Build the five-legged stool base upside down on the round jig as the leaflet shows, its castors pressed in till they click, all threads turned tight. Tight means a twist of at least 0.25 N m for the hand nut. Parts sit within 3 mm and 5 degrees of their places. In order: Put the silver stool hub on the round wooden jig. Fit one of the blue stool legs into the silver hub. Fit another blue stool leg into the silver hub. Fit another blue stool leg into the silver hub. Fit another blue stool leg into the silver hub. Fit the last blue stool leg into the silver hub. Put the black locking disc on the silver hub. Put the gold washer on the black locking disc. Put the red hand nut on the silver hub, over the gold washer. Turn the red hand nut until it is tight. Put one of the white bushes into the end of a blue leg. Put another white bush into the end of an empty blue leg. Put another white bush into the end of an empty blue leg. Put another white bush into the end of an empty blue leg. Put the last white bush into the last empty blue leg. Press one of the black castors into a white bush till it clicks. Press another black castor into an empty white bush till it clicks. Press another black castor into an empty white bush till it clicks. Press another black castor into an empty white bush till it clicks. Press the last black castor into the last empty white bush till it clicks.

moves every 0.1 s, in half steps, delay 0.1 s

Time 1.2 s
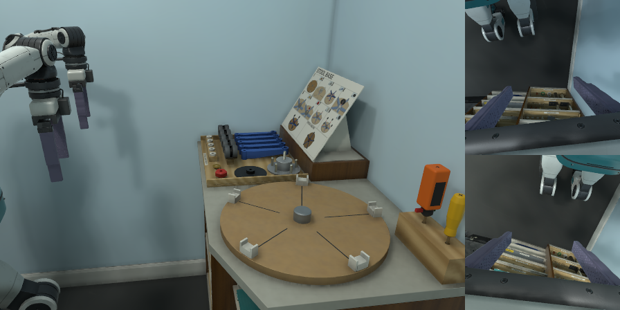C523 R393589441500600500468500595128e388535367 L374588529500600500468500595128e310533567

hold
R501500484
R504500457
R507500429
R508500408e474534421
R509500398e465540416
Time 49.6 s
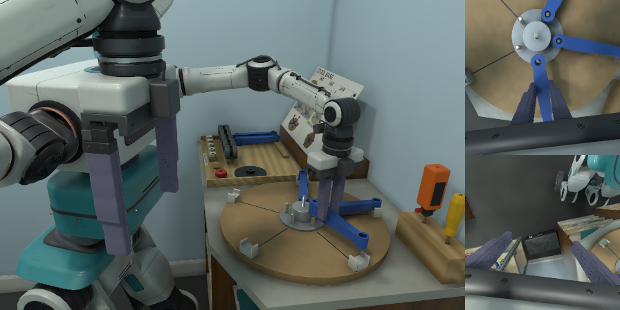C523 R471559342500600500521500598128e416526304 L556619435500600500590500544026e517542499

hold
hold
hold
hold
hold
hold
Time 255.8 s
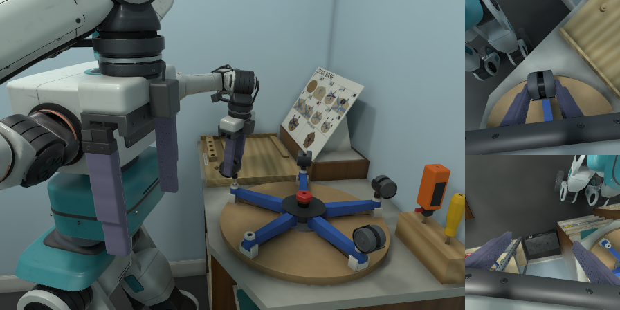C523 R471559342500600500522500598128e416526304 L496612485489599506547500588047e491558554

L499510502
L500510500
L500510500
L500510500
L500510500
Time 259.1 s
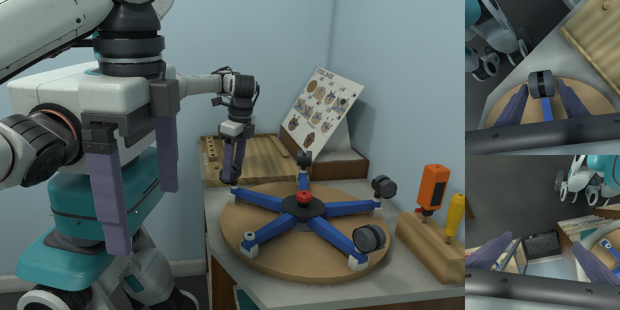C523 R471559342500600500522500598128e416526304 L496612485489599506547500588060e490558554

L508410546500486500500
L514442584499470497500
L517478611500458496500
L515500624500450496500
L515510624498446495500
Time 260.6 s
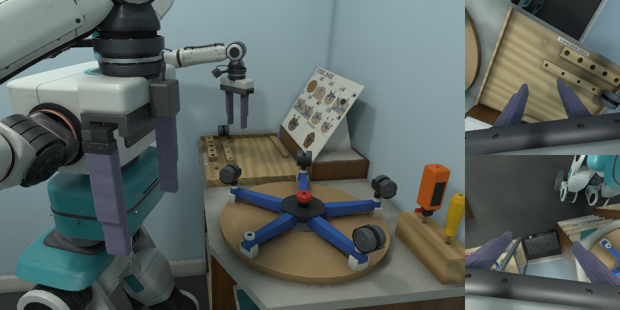C523 R471559342500600500521500598128e416526304 L500601564502600502427500568060e425545571

L479514610509444496500e478496494
L476514615508444498500
L472516618508444498500
L467518619508448498500
L463522617507452499500
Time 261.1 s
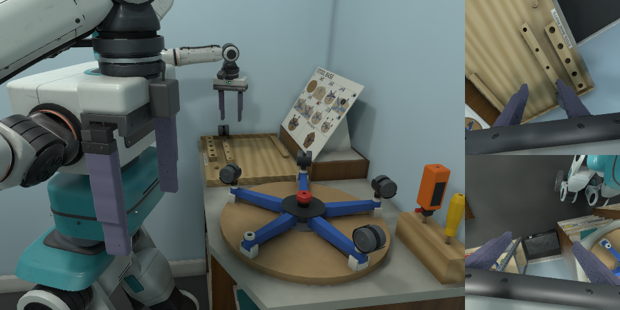C523 R471559342500600500522500598128e416526304 L494605595501600509402500520060e421543570

L465528607507460499500
L473534579504474500500
L484530548504486500500
L495516520504494500500
L500504504
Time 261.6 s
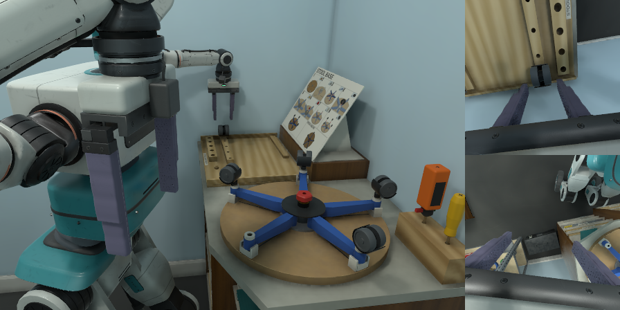C523 R471559342500600500521500598128e416526304 L485613620498599513401500488060e424544571

hold
hold
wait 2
L501500498
hold
L501500498
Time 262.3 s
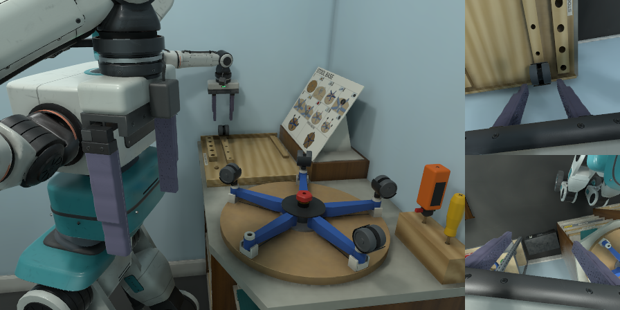C523 R471559342500600500522500598128e416526304 L485613621498599514401500487060e424543571

hold
hold
L503514499498500499500
L504528500e503514502
L504536500
L503540499
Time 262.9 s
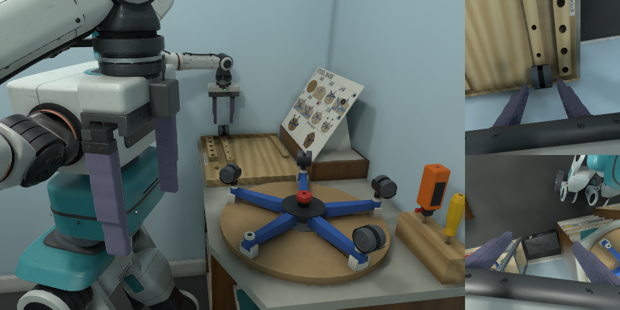C523 R471559342500600500521500598128e416526304 L486617621498599513401500487060e424545571

L498540499
L500538500
L500532500
L500522500
L500512500
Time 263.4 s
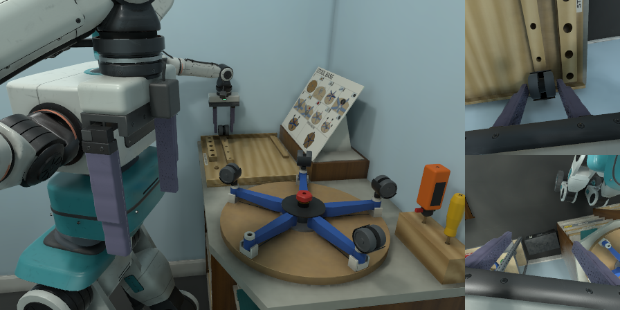C523 R471559342500600500521500598128e416526304 L486628621498599513401500487060e425547571

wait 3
L500498500500500500460
L500500500500500500460
L500500500500500500460
hold
L500500500500500500460
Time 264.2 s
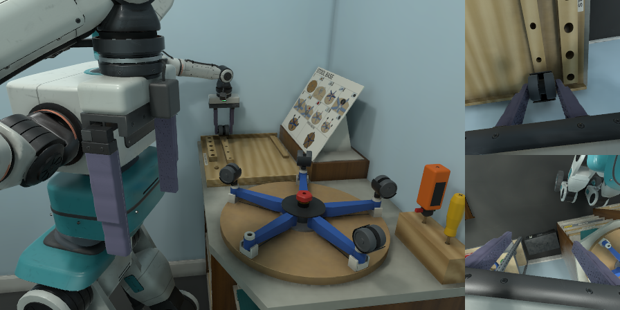C523 R471559342500600500521500598128e416526304 L486628621498599513401500487048e426547571

L500500500500500500490
L500482500500500500490
L500450500500500500490
L507426483
L516414456500504500500
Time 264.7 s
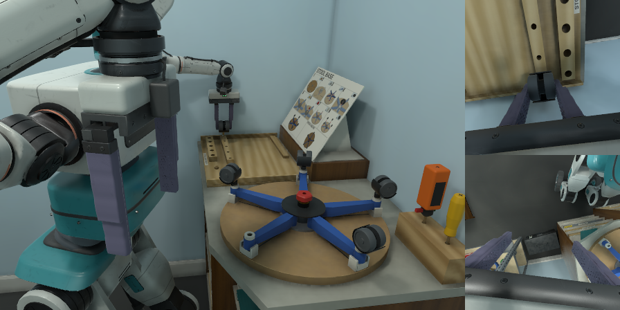C523 R471559342500600500521500598128e416526304 L486621620498599513401500487047e425546571

L525426427500508500500
L535450402498510499500e492496498
L540472389497512501500e502506501
L539486382497512501500
L539492379497514501500
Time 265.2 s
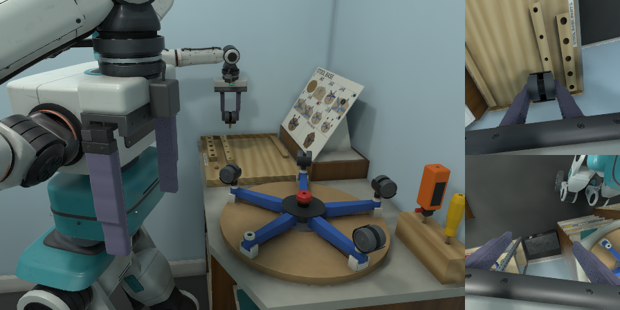C523 R471559342500600500522500598128e416526304 L495606596499599514400500496047e422543570

L537494378497516501500
L533496376497516501500
L532498375496518500500
L529496376496518500500e551514508
L525496374497518501500e562516508
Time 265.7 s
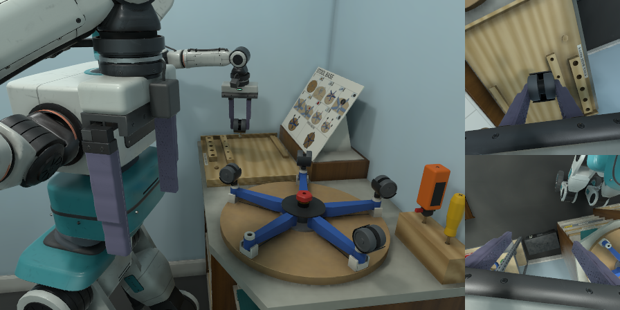C523 R471559342500600500521500598128e416526304 L504605563501599513401500511047e429543572

L523496375497520501500e576516504
L520496376497520501500e585518500
L518494375497520501500
L516494375497520501500
L513496376497520501500
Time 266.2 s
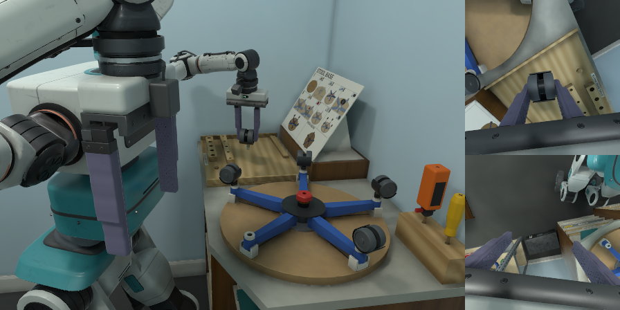C523 R471559342500600500521500598128e416526304 L510603528503599512404500530047e451548572

L510496377497520501500
L508494376497520501500
L505494374498520499500e620510430
L502494375497518501500e611488423
Re500502500 L500494374497518501500e597466415
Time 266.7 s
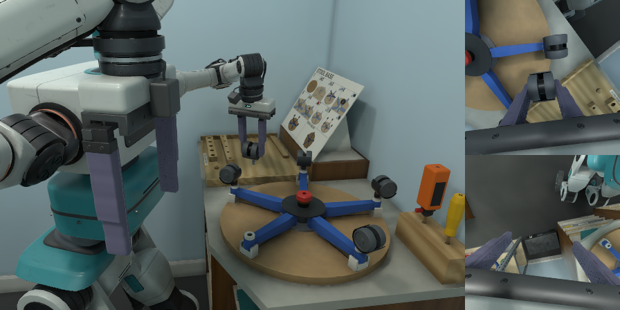C523 R471559342500600500521500598128e416526304 L512602493505599510412500547047e485554558

L498494374497518501500e586452406
L495494375498518499500e574446397
L492494376497518501500e564462391
L490494377497516501500e553470387
L488496376497516501500e540468385
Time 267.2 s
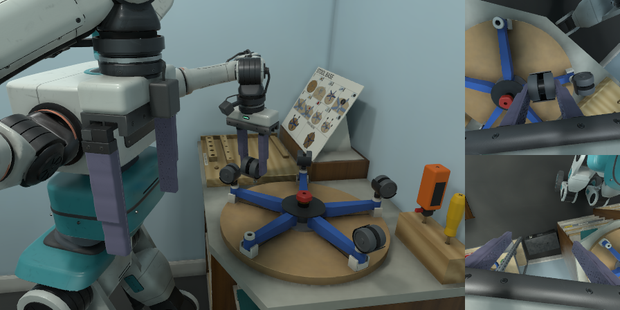C523 R471559342500600500521500598128e416526304 L511600459506599509421499561047e509542530

L486500375497516501500e529472381
L485508376496514500500
L485522381496512500500
L485536404497508501500
L490548437497506501500
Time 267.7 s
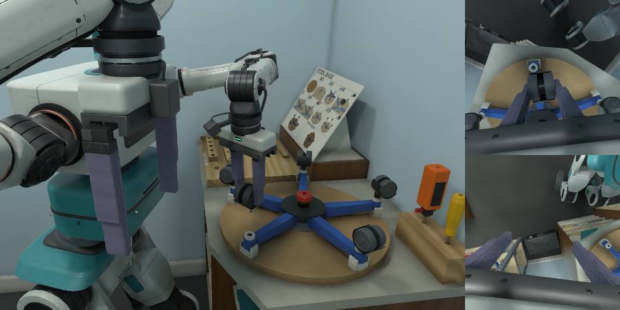C523 R471559342500600500522500598128e416526304 L506603426507599508429499571047e517538496

L494542469
L501522489
L501506498498500499500
hold
hold
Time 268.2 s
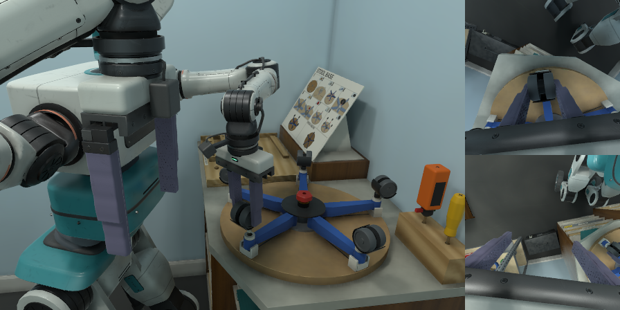C523 R471559342500600500521500598128e416526304 L505610419507599507431500572047e517542488

L502500501
L500502500
L499506502
L499510502
L500512500
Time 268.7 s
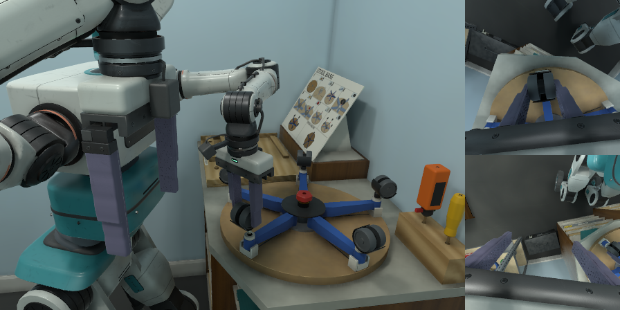C523 R471559342500600500522500598128e416526304 L505611420507599507431500572047e517542488

L501510498
L500510500
L500510500
L500512500
L500512500
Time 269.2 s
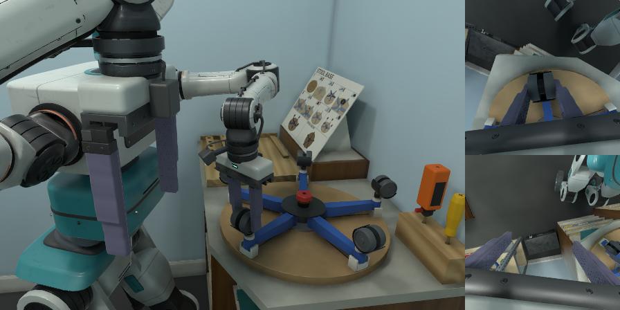C523 R471559342500600500522500598128e416526304 L505614420507600507431500572047e517544488

L500510500
L500510500
L500510500
L500510500
L500514500
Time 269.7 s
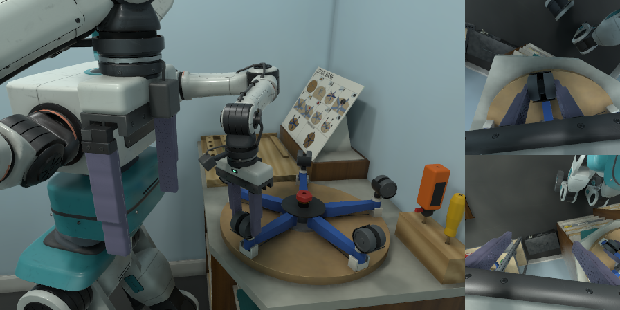C523 R471559342500600500521500598128e416526304 L505617420508599507431500572047e517546488

L500518500
L500524500
L500528500
L499532502
L501500498
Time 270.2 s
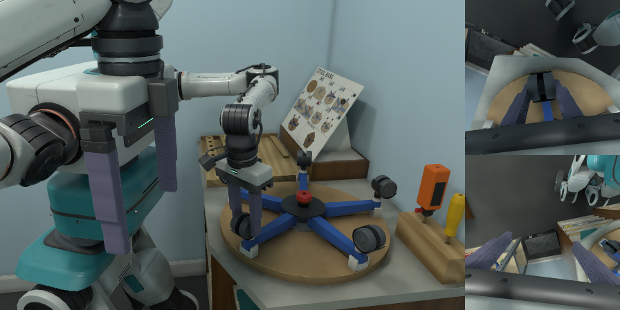C523 R470559343500600500521500598128e416526304 L505617419508599506431501572047e517546488

L500500500
hold
hold
hold
hold
L499498502
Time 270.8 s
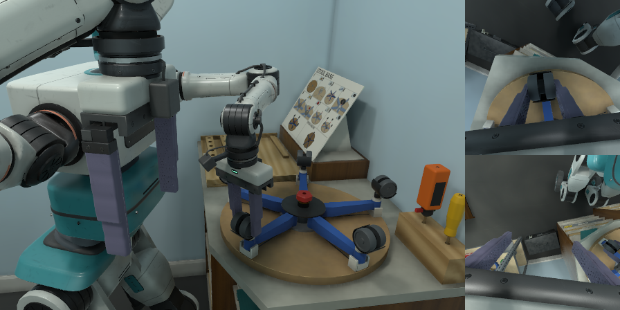C523 R471559342500600500522500598128e416526304 L505617419508600506431501572047e517546488

L499496502
hold
hold
L500500500500500500500
hold
hold
hold
L500500500500500500533
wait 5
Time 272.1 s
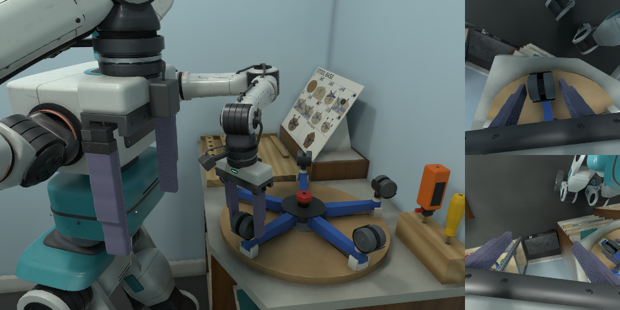C523 R471559342500600500521500598128e416526304 L505617419508599506431501572079e517546488

L500490500
L499466502502500501500
L499444502
L500430500
L497422501
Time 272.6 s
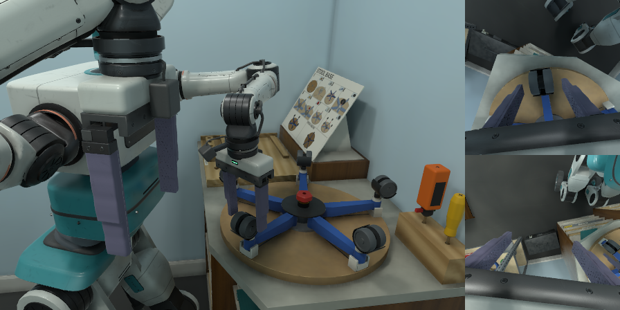C523 R471559342500600500522500598128e416526304 L505610420507599507431500572080e517543488

L495420502e491452500
L485424503e486436504
L466434508e484434505
L452450512e480436507
L446472513e481448505
